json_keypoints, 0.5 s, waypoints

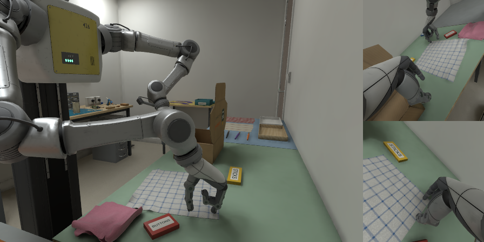R 655 -158 25, -20 2 -98, 88 44 -17, 27, tips 14 23 134, 15 85 136, 7 47 80, -11 44 71. L 435 117 93, -3 -7 -100, -91 42 0, 25, tips 14 -22 134, 16 -79 136, 7 -47 80, -11 -44 72. Base. Camera 782 -637 344, -35 92 -19, 93 36 0
{"right": {"points": [678.9, -159.7, 142.3, 634.6, -167.8, 28.6, 676.0, -147.3, 20.7], "thumb": [14.0, 22.9, 134.1], "index": [15.4, 84.7, 135.7], "middle": [6.6, 47.2, 80.1], "ring": [-10.7, 43.5, 71.3]}, "left": {"points": [438.4, 124.8, 212.7, 415.0, 126.3, 92.9, 455.6, 107.6, 93.1], "thumb": [13.9, -22.3, 134.3], "index": [15.9, -79.3, 135.7], "middle": [7.0, -47.1, 80.5], "ring": [-10.7, -43.9, 71.7]}, "base": [0.0, 0.0, 0.000]}

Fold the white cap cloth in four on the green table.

{"right": {"points": [673.7, -126.1, 189.8, 637.9, -141.5, 74.0, 672.2, -111.7, 68.5], "thumb": [14.0, 21.8, 134.1], "index": [16.2, 80.2, 135.6], "middle": [6.3, 47.2, 79.4], "ring": [-10.7, 43.5, 71.1]}, "left": {"points": [439.8, 79.4, 206.7, 418.1, 86.8, 86.7, 455.0, 60.8, 87.0], "thumb": [14.0, -22.0, 134.4], "index": [15.7, -79.0, 135.7], "middle": [6.9, -47.2, 80.6], "ring": [-10.6, -43.9, 71.8]}, "base": [0.1, -0.1, 0.000]}
